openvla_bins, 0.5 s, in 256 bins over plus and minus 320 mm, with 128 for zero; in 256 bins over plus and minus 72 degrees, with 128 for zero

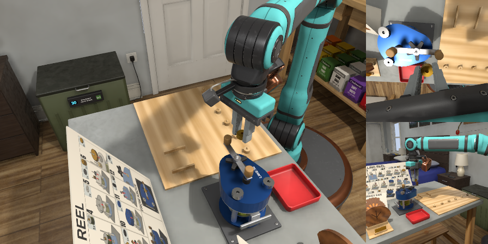R 136 26 649, 5 74 67, -59 -52 62, 23. Camera 1510, -4 -75 -66

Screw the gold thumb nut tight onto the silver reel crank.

126 135 125 128 125 126 30
